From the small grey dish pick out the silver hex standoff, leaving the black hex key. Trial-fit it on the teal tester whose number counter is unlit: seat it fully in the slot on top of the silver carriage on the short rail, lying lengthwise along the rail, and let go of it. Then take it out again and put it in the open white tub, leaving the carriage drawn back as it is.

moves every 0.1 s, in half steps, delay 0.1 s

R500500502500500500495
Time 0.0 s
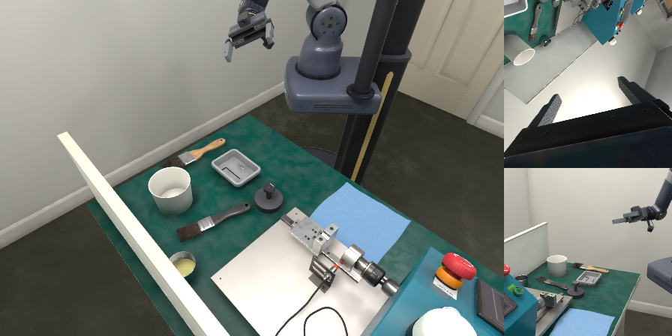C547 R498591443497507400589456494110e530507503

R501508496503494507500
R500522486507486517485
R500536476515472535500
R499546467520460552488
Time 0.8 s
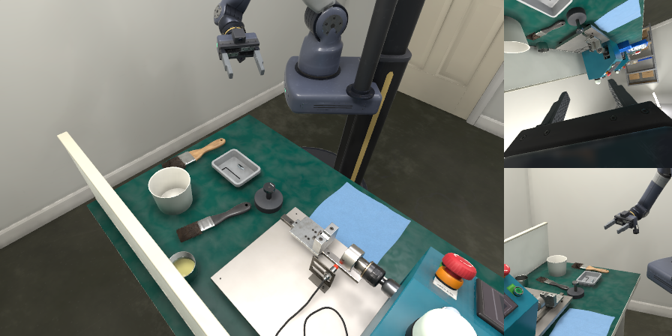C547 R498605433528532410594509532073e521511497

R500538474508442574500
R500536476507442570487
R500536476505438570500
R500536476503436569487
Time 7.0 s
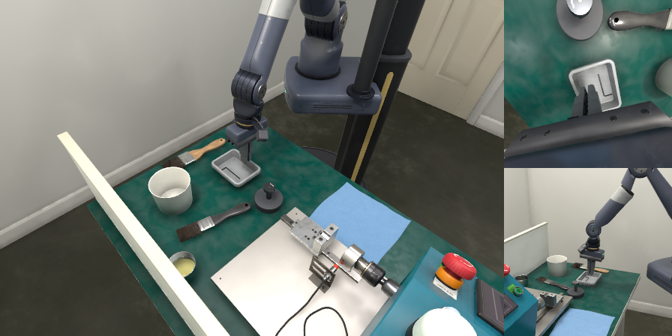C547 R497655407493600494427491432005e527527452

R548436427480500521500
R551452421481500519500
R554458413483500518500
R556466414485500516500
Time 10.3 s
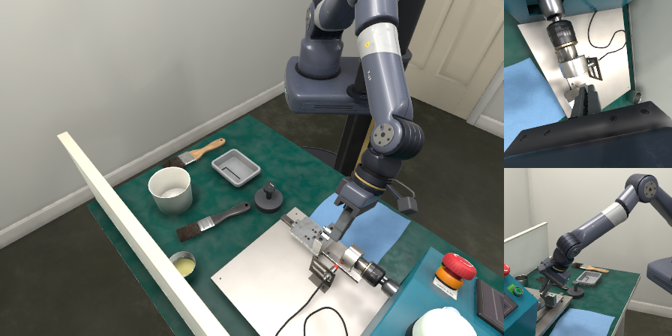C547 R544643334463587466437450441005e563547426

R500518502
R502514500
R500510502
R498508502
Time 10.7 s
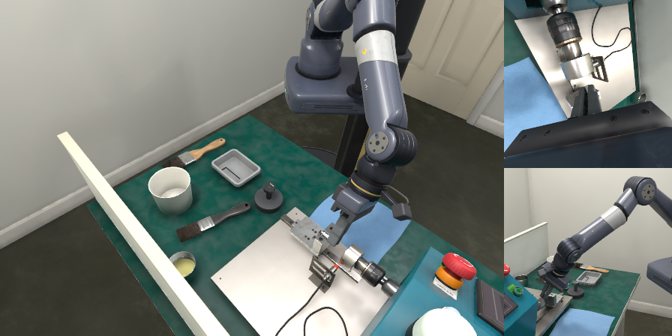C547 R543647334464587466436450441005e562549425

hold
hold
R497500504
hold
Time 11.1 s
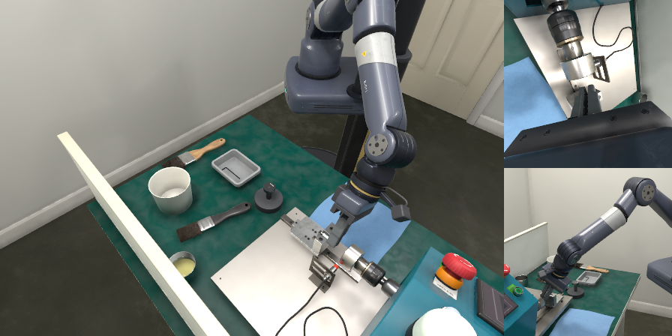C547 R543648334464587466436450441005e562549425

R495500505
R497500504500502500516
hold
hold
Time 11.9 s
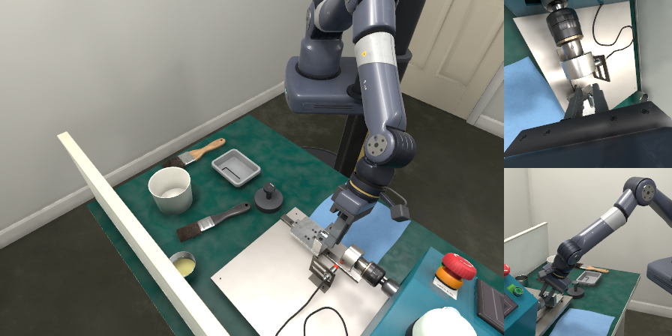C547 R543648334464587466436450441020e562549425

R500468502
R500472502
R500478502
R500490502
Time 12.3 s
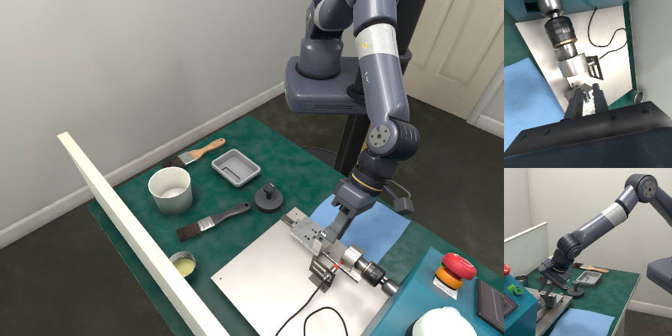C547 R543643334464587466436450442021e562546426

R502492500
hold
hold
hold
R500510502500498502497
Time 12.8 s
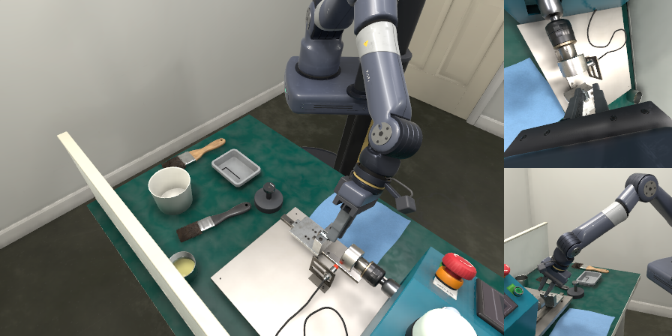C547 R543642334464587466436450442021e562546427

R500522502502498502500
R500526502
R498520502
R499514504
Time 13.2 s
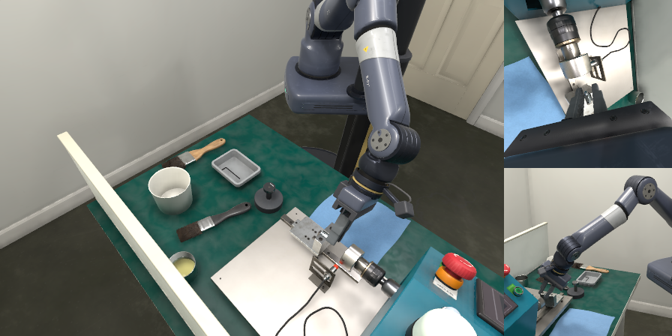C547 R543646334463587466437450441018e563548425

R499508504
R500504502
hold
hold
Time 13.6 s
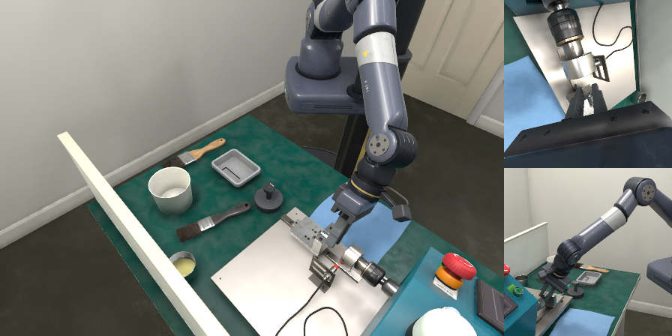C547 R543648334463587466437450441018e563549425

R500498502500500500483
hold
hold
hold
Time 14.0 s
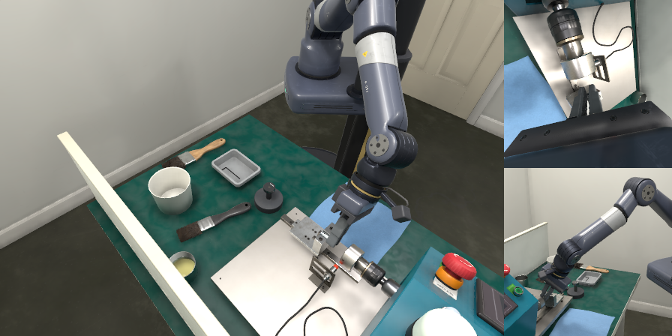C547 R543648334463587467437450441005e563549425

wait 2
R500492502
R500482502
R498472502
R493462505498502500500
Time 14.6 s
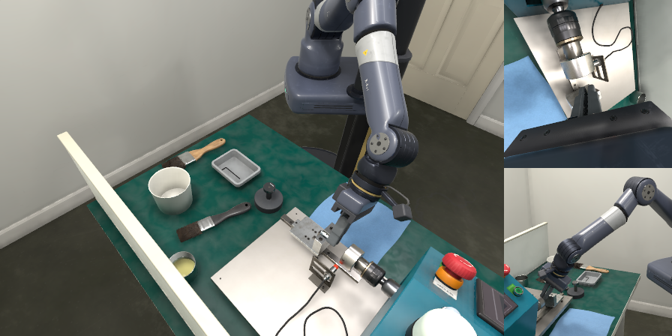C547 R543646334463587466437450441005e563548425

R471454516495510495500
R445454528494520489500
R419462538491532482500
R402470543489538480500
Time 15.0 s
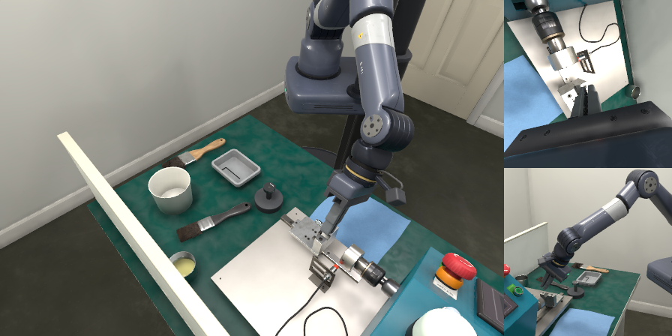C547 R537638337464587467431451447005e559542429

R395478546489540480500
R393484550489542480500
R395490550489544480500
R395490548489542482500
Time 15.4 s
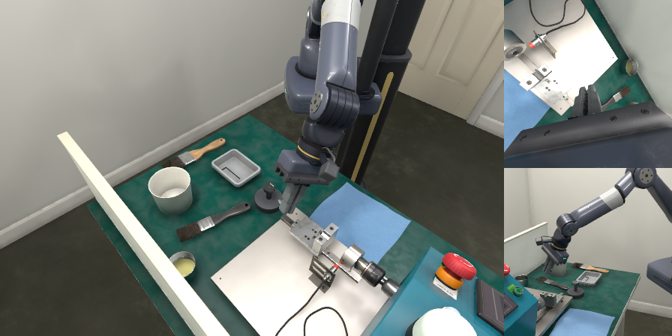C547 R515633346468590470412460475005e547535435

R395494550491542482500
R397496550491542482500
R396500552491542482500
R397502550493542483500
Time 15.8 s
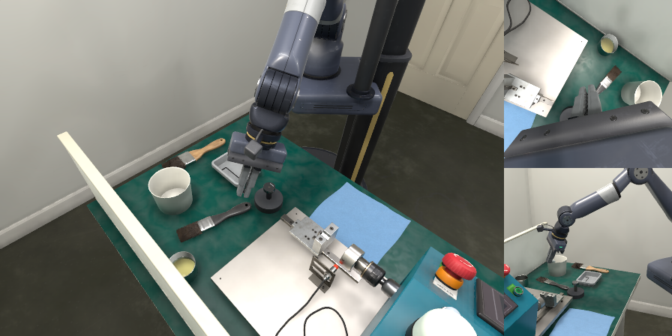C547 R492632356472592473404472507005e535533441

R394506552493544483500
R398508553492542485500
R396510554492542485500
R398516553492542485500
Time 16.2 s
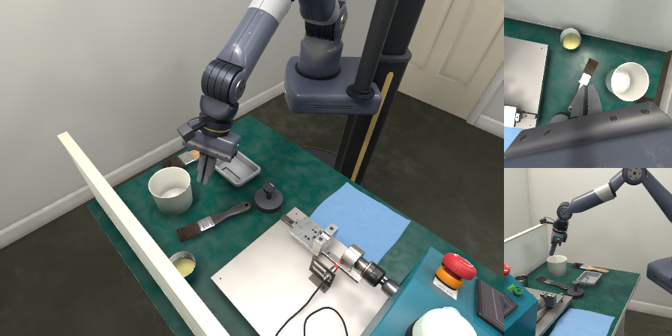C547 R470633367475594476409486539005e523536444

R405522550494542485500
R416524545496538487500
R442522531497524491500
R469516519
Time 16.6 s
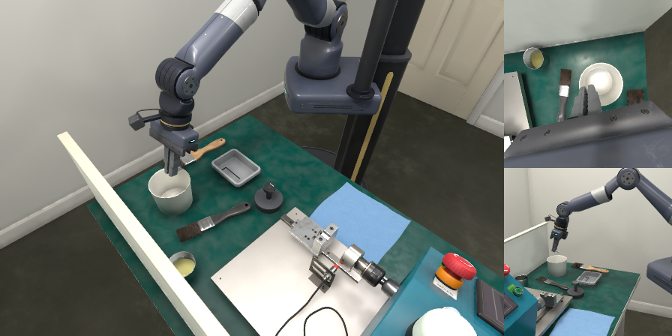C547 R449638377479596479424498565005e511543447

R486508510
R495504505
hold
R500500502
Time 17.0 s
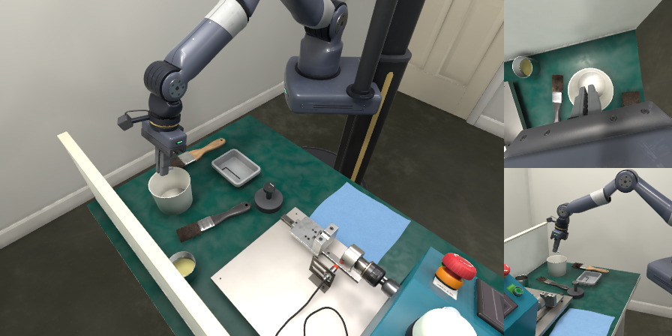C547 R444641380480596479426499568005e507545448

hold
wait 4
R504498501
R506496501
hold
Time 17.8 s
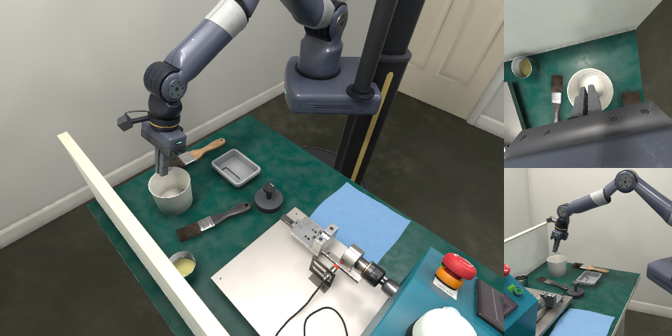C547 R444641380480596479426499568005e507546448

R502498502
hold
R502502502
R504516503
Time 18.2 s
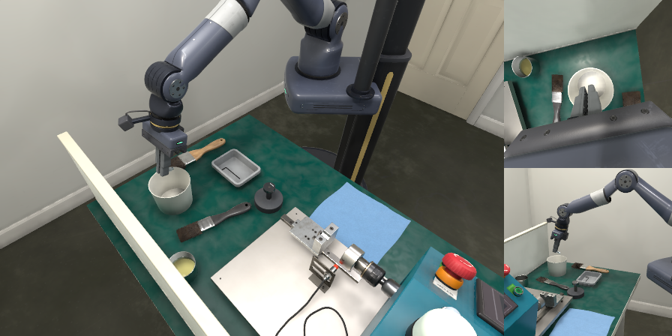C547 R445641380480596479426499568005e508545448

R504536503498500500500
R504558501
R504576501
R504582501
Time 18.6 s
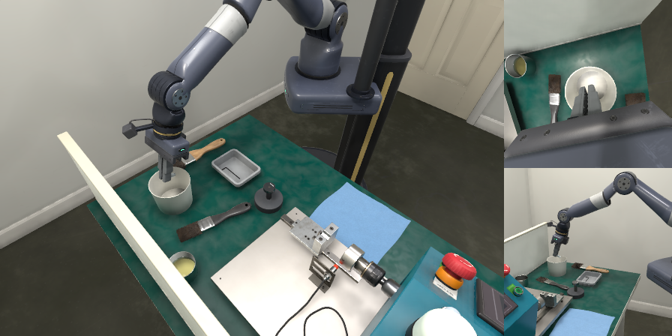C547 R445649380480596478426500568005e506549446

R502578502
R502558502
R502538502
R500520500
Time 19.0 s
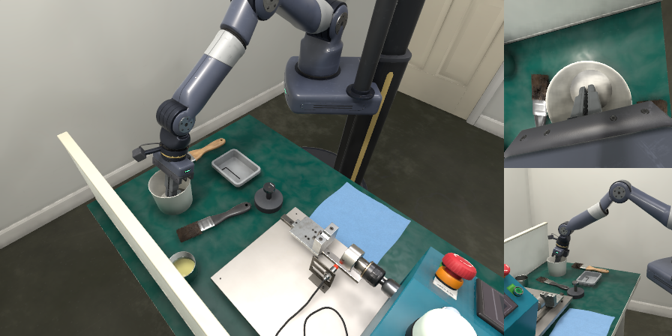C547 R445665380480596478426500568005e503558443

R500510500
R502504502500502500500
hold
hold
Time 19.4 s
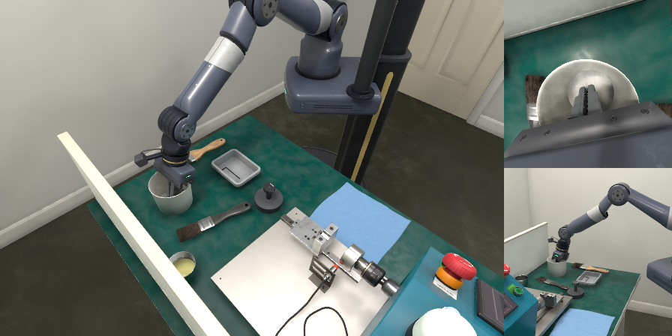C547 R445669380480596478427500568005e502560442

hold
R502498502500500500514
hold
hold
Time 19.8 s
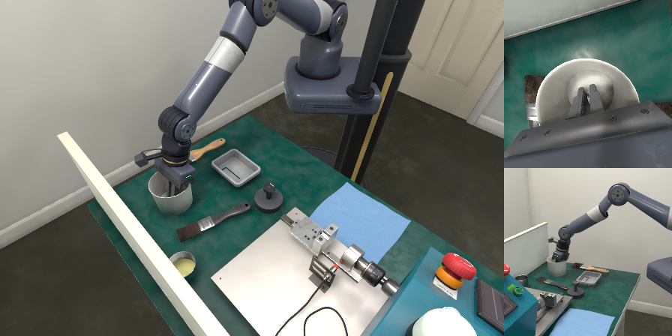C547 R445669380480596479427500568014e503560442

hold
R502486500
R502464502
R503436505
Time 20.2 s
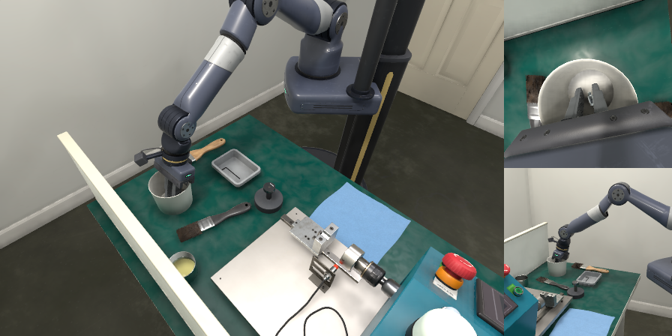C547 R445668380480596479427500568019e503560442

R507412507
R510394512500500500521
R514390516
R519402521500500500530
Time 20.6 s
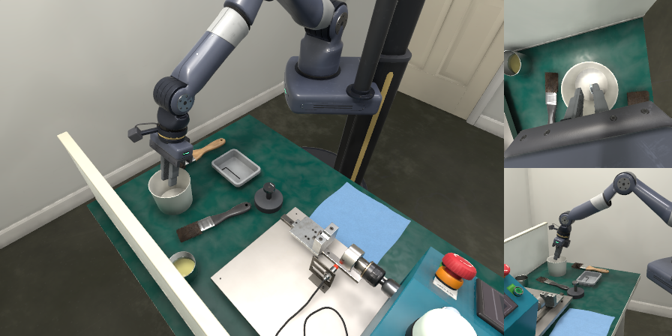C547 R447648381480596478427500568025e507548446

R524418524
R524442524
R517466519
R510484512
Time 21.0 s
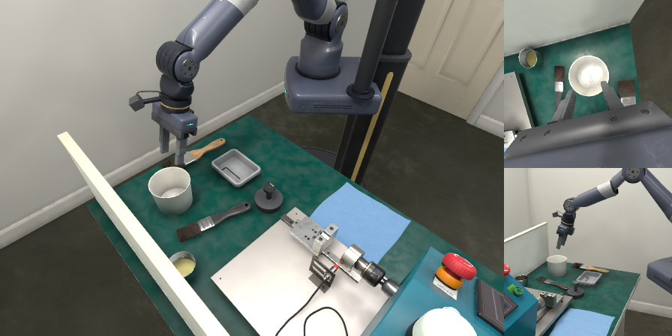C547 R451632386480595478427500568050e513535453

hold
R502498502
hold
hold
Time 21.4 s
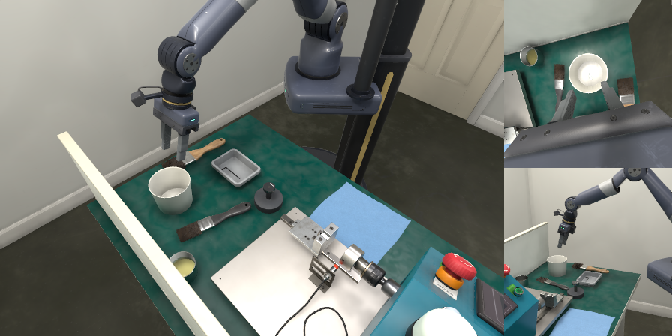C547 R452631387480596478427500568050e514533454

hold
hold
hold
hold
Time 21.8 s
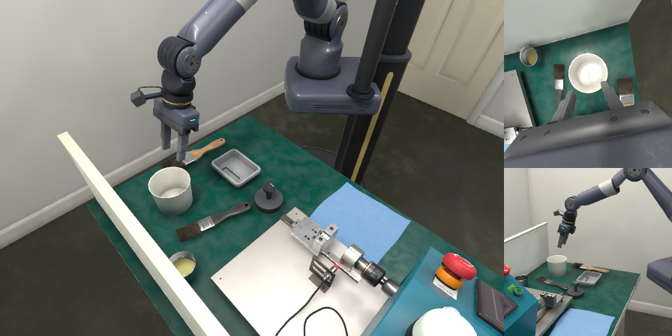C547 R452631387480596478427500568050e514533454

hold
hold
hold
hold
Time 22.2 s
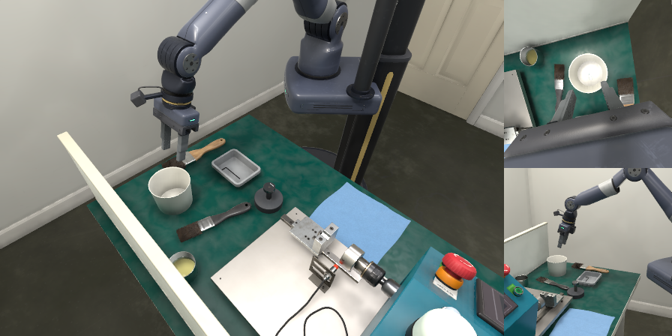C547 R452631387480596478427500568050e514533454

done
